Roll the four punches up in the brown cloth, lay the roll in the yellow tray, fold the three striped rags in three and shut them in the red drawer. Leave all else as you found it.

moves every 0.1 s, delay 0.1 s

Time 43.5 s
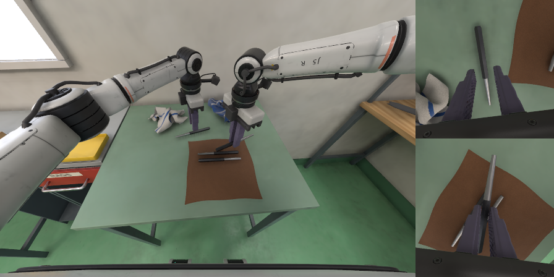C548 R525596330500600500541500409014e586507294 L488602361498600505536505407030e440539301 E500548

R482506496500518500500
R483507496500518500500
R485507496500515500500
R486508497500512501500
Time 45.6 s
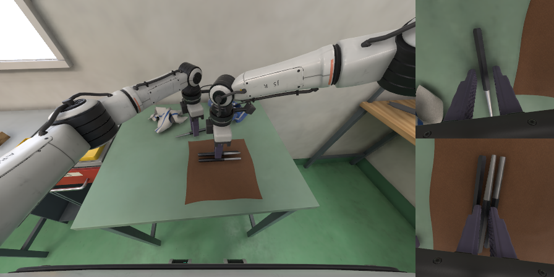C548 R512609328500600500506500400014e575511298 L488613362499600503535503406027e442544301 E500548

R500500500500500500510 L500500500500500500472
R500500500500500500504
hold
hold
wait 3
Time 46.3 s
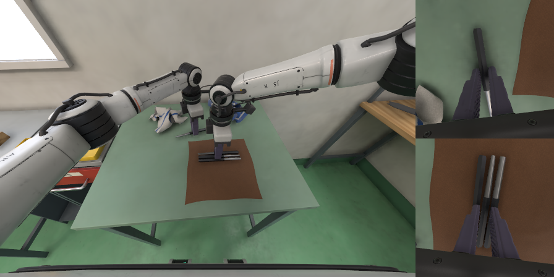C548 R512609328500600500506500400018e575511298 L488613362499600503535503406013e442544301 E500548

hold
R501490500 L500495500e499493501
R504481500500500500503 L500490500
R510481501 L500487500
R517486503500500499504 L500487500
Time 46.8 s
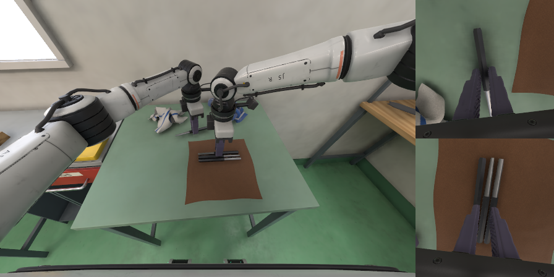C548 R514603328500600500506500400018e578508297 L488609362499600503535503406013e442542301 E500548

R522489505 L500488500
R525489507500500500505 L501488499
R527490508 L502487496500502500500
R529492509 L503485492500504500500
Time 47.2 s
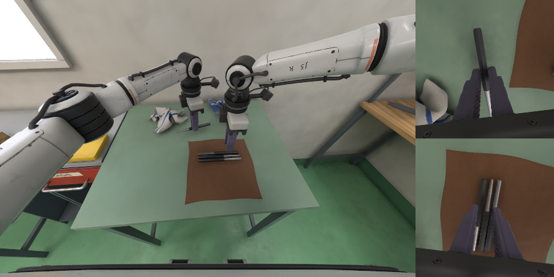C548 R525598331500600500506500400024e586506294 L488604361499600503534503406013e441539301 E500548

R530493511 L506486488499505500500
R531494513500500500504 L509488484499505500500
R531496513 L512490481499505500500
R529497514 L513491480499505500500
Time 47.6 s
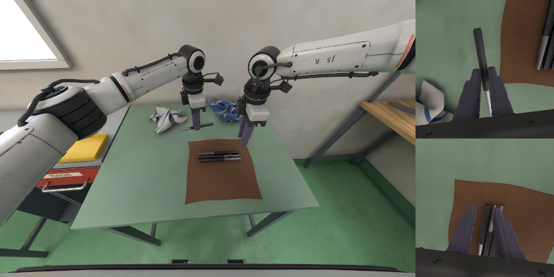C548 R539595336499600500506500400028e595507290 L492599354499600503527503404013e438538301 E500548

R526497515500500499500 L514492479499504500500
R524498515500500499505 L515493477499504500500
R519500516 L517495476499505500500
R512501517 L518497477499505500500
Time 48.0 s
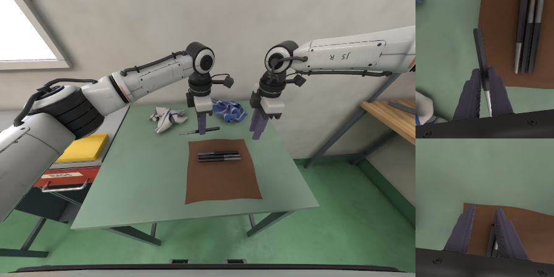C548 R549594343500600500506500400033e598509289 L499596345499600502520502402013e438538301 E500548

R505501511 L518499477499505500500
L517500477499505499500e505499501
L517502477499505499500
L518504478499505500500
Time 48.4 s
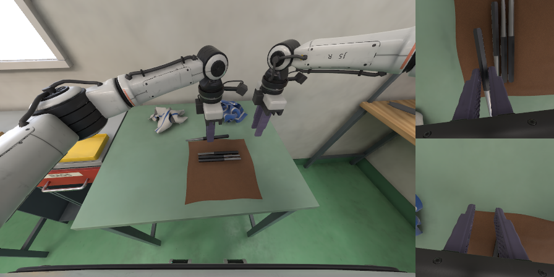C548 R550595346500600500506500400033e598510290 L507596335500600501512501401013e440538301 E500548

L518507481499505500500
L516509483499504500500
L513512486
L511515489500501499500
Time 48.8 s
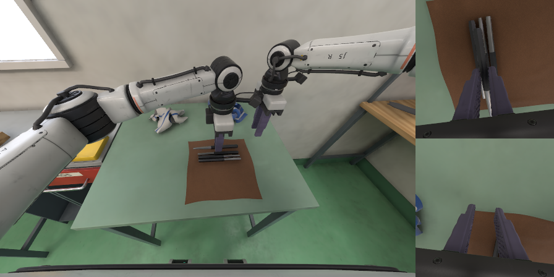C548 R550595346500600500506500400033e598510290 L514600327500600500507500400013e444541301 E500548

L508517493
L504517497
L502512499
L501506500
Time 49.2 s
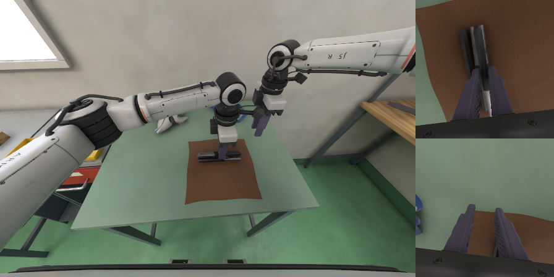C548 R550595346500600500506500400033e598510290 L516607325500600500506500400013e445545301 E500548

L500503500
L500503500
hold
L500501500500500500510
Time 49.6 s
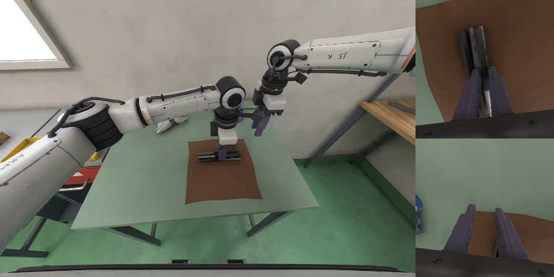C548 R550595346500600500506500400033e598510290 L516608325500600500506500400013e445546300 E500548

L500500500500500500505
hold
hold
hold
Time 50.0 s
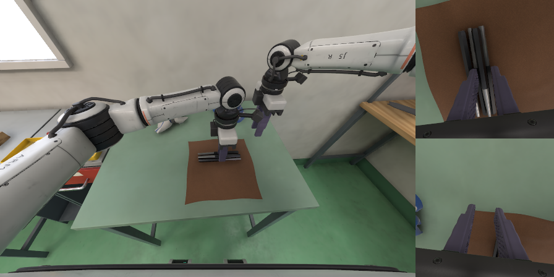C548 R550595346500600500506500400033e598510290 L516608325500600500506500400019e445546300 E500548

hold
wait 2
L500495500
L500491500
L500489500
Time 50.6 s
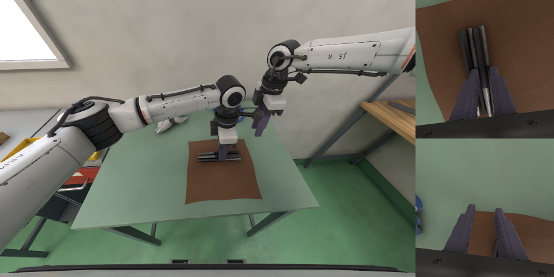C548 R550595346500600500506500400033e598510290 L516606325500600500506500400018e445545301 E500548

L499488500500500500503
L496485503500500500503
R499500500 L491484508
R492501500 L484487514
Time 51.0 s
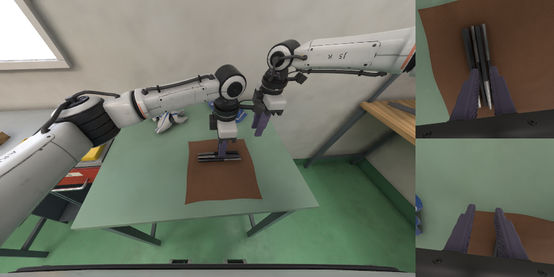C548 R550595346500600500506500400033e598510290 L514600327500600500506500400018e444542301 E500548

R483503500 L480491518500500500506
R477506501 L477495520
R475508501e481500509 L475499521e485494501
R476512501 L475505521
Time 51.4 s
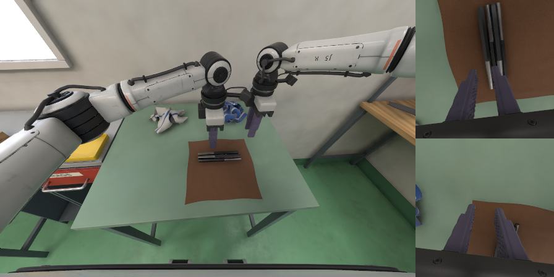C548 R541597346500600500506500400033e591510293 L504598335501600500506500400024e437540301 E500548

R477515500500500500497 L476510520500500501503
R480519500 L480517517
R485521501 L485521514
R491522500 L491523509
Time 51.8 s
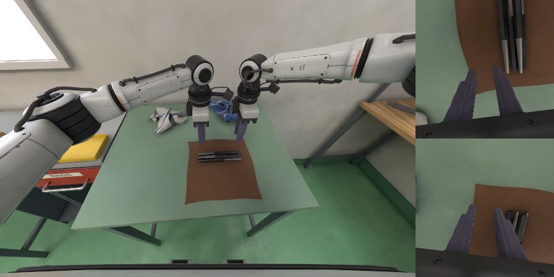C548 R533605346500600500506500400030e584514297 L496605343500600500506500400027e434542301 E500548

R495519500 L495521504
R498513500 L498515501
R499508500 L499508501500500500503
R500506500 L500506500
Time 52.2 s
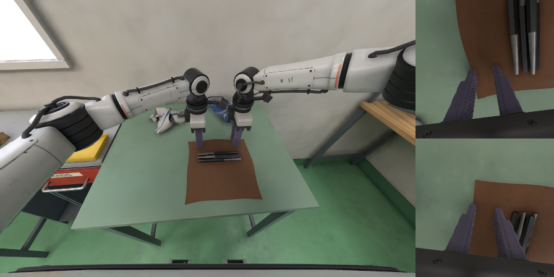C548 R531612346500600500506500400030e582518298 L494611344500600500506500400027e433546300 E500548

R500505500 L501505500
R500503500 L501503500
L500501500
hold
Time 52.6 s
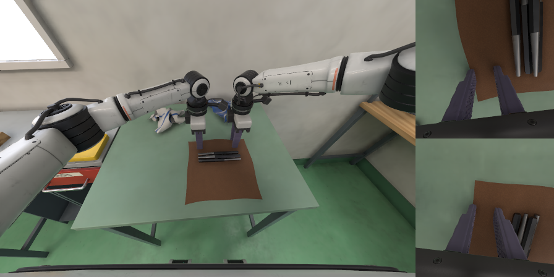C548 R531613346500600500506500400030e582519298 L494613344500600500506500400030e434547300 E500548

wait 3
R500501500
L500501500
R500501500 L500502500
R500502500 L500502500
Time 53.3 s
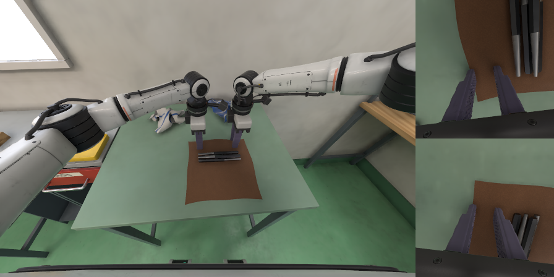C548 R531613346500600500506500400030e582519298 L494613344500600500506500400030e434547300 E500548

L500502500500500500497
hold
hold
L500502500500500500509
hold
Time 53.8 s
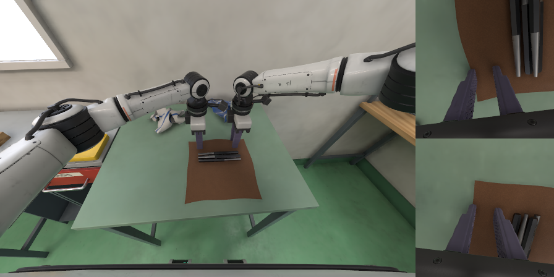C548 R531613346500600500506500400030e582519299 L494613344500600500506500400028e433547300 E500548

hold
R500501500500500500495 L500502500500500500496
hold
R500502500500500500494
hold
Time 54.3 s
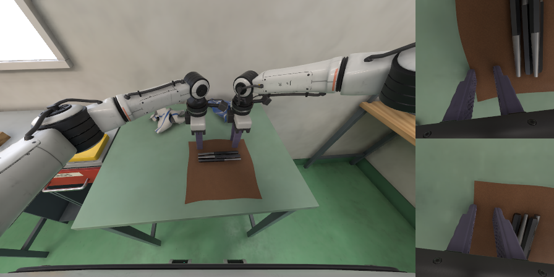C548 R531613346500600500506500400024e582519298 L494613344500600500506500400029e433547300 E500548

hold
hold
R500501499499500500497 L500502499499500500496
R500501498
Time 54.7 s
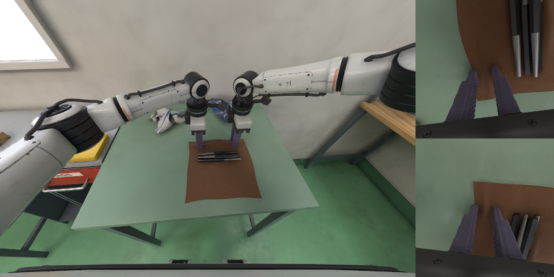C548 R531613346500600500506500400021e582519299 L494613344500600500506500400020e433547300 E500548

R500502498500500500495 L500502498500500500496
R501502498
R501501497500500500496 L499502498500500500496
L500502497
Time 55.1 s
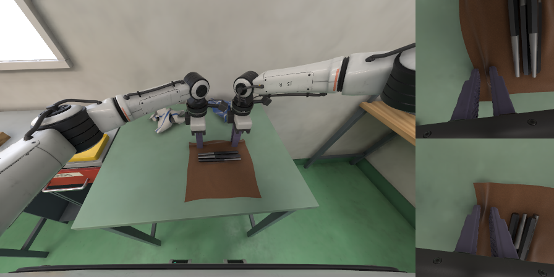C548 R531613345500600500506500400012e583518298 L494613344500600500506500400013e433547300 E500548

R500502498500500500494 L500502497499500500494
R500502497499500500494 L500502497499500500494
R501501497499500500495 L499502497
R501501496 L500502496
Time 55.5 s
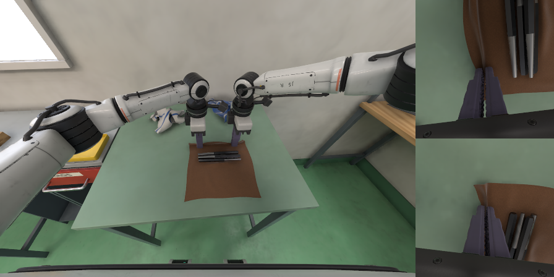C548 R531613344500600500506500400002e584518298 L494613342500600500506500400004e432547300 E500548

R501502496 L500502496
L500502497500500500495
hold
L499502500
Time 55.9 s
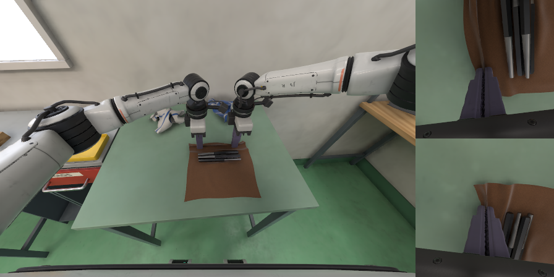C548 R531613343500600500506500400002e584518298 L495613341501600501506501400002e431548300 E500548

hold
R501499499 L499499500
R501495499 L500495499
R501491500504500500500 L500491498503500501500
R501489499510500500500 L500489497510500501500
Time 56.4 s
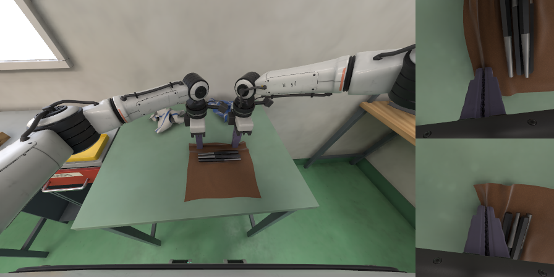C548 R531612343500600501506501400002e585516297 L494612341500600501506501400002e431547299 E500548

R501489495515500500500 L500489495515500501500
R501489492517500501500 L501489492517500501500e484492498
R501491492515500501500e514485489 L501491492515500501500
R500494493511500501500e511495493 L501494493511500501500
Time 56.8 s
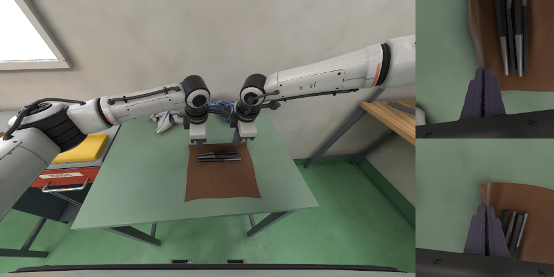C548 R532607341499597523506523403002e592507292 L495607338499597524506524403002e424544299 E500548

R496499491508499501500e513512498 L500497494508500501500
R491501488506497501500e527546501 L500497495508500501500
R500497494508499501500e535573497 L501497494508500501500
R508494497513502500500e531576490 L501497491511500501500e500500500
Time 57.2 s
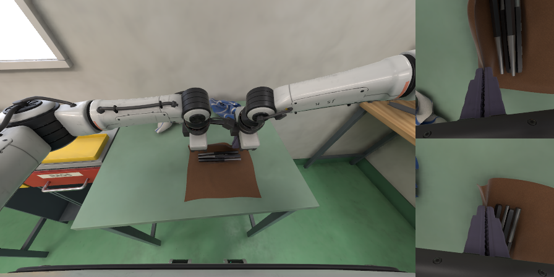C548 R530606336496594535508535407002e603524291 L495605335498593537506537407002e422544298 E500548

R507495493517502501500e521574485 L501496489515500501500
R503496489519501501500e513572481 L501496487517500501500
R503498488519501500500e507564479 L501499486518500501500
R502500489519501500500e503553478 L502500488518500501500
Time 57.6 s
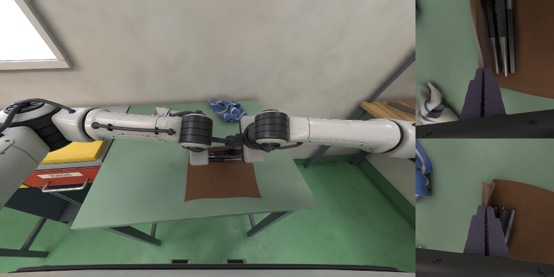C548 R532603333496582557505557418002e609554283 L495603330496582558505558419002e423544298 E500548

R501501489518500501500e502542477 L502501489517500501500
R501501492511500501500e502525484 L501501493511500501500
R500500498504500500500 L500500497
hold
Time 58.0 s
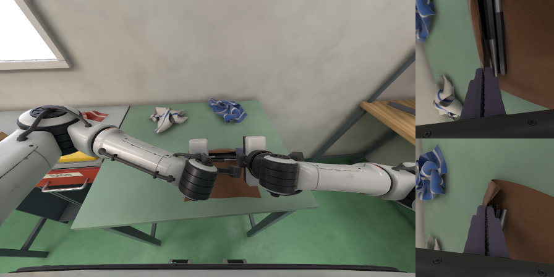C548 R533604329495568573504573432002e610566277 L496604327496568573504573432002e427547299 E500548

R500501500
hold
hold
hold
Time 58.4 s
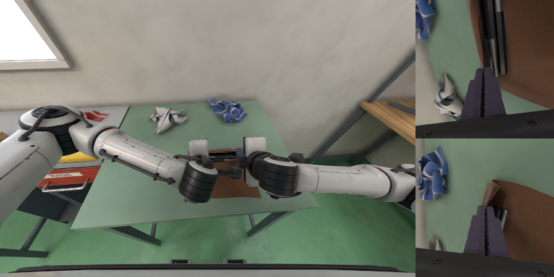C548 R533604329495568573504573432002e610566276 L496604326496568573504573432002e427547299 E500548

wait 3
R500500497499500500500 L500500497499500500500
R500501494 L500500495498500500500
R500501493498500500500 L501501493498500500500
R501501493497500500500 L501501493498500500500
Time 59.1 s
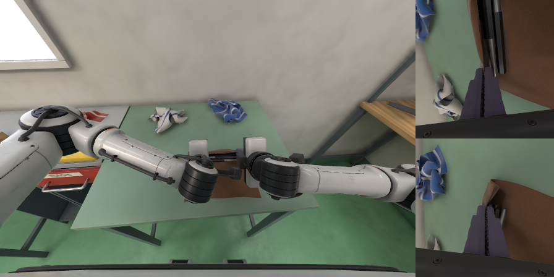C548 R533604327495569572504572431002e610566276 L496604325496570572504572430002e428547299 E500548

R501500494 L501500493498500500500
R501501494498500499500 L501501494498500500500
R500501496 L500501496
hold
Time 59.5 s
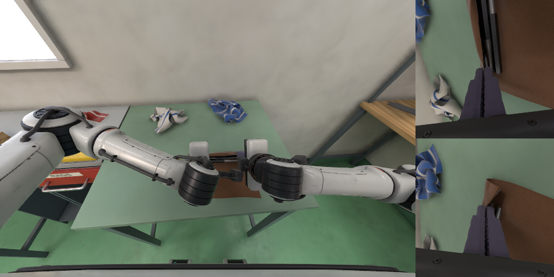C548 R533604325496572569505570428002e610566276 L496604322496572570504570428002e428548299 E500548

hold
R501500500
hold
hold
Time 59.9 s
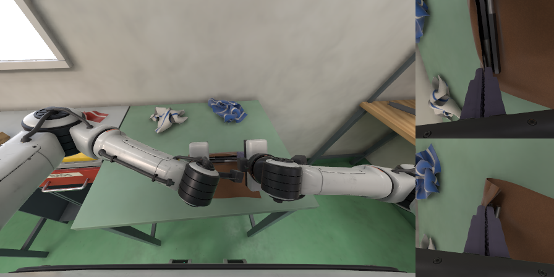C548 R533604324496572569505569428002e610566276 L496604322496572570504570428002e428548299 E500548

hold
hold
R499499499500500500513 L499499500500500500513
R498499499
L499499499
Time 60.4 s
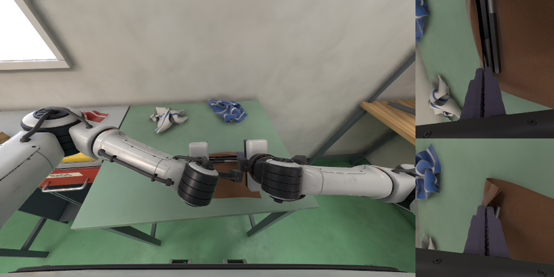C548 R533604324496572569505569428004e610566277 L496604322496572569504570428002e428548299 E500548

R500499500500501500512 L499499499500500500514
R500498498499500500500 L500498497499500500500
R500496494498500500500 L501496494497500500500
R501493491494500500500 L501493490494500499500
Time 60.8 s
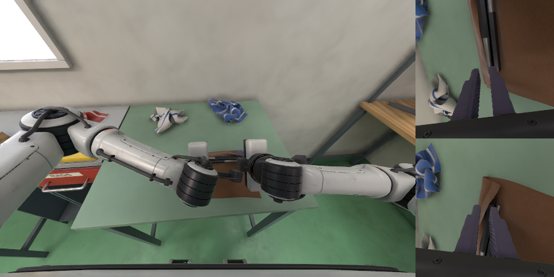C548 R533603323496573568504568427016e609566277 L496603321496573568504568427016e428547299 E500548

R501490488490500500506 L501490488490500499506e497485502
R501488483486500499500 L501488484486500499500e497476503
R502487478483500499504 L502487480483500499504e497474502
R502488476482500499500 L502489476482500499500e496477501
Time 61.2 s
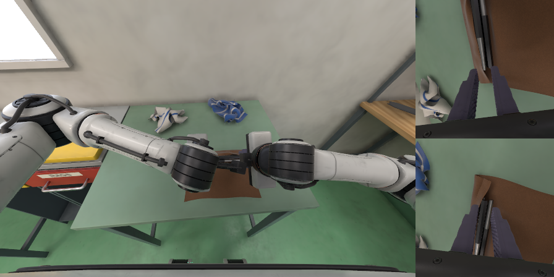C548 R533598316496585552505552415026e608562281 L496598313497585552505552415026e426538300 E500548

R502491474481500498504 L502491474482500499504e498482500
R502495474481500498500e494496507 L502494474481500499500e498491500
R502497476482500499500e493500505 L502497475481500499500
R502501477483500499500e494502504 L502501477482500499500
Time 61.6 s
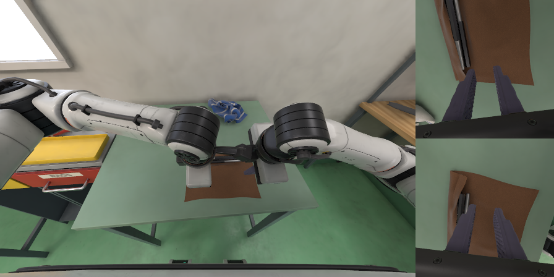C548 R534595304498596527506527404030e604561284 L497595302499596526506527404030e425535300 E500548

R502504479483500499500 L502504480484500499500
R501507484484500499500e498498502 L502508484485500499500
R501509488485500499500e501494502 L501510488485500499500
R501506494491501499500e502495501 L500506494491500500500
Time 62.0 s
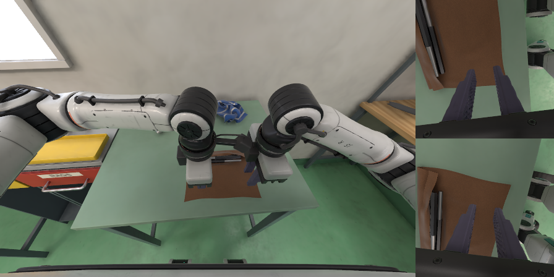C548 R535598297500600502506502400030e604559285 L498598295500600503506503400030e423539299 E500548

L500502498497500500500
R500500500500500500500
hold
R501500503500500500494 L498500504500500500494
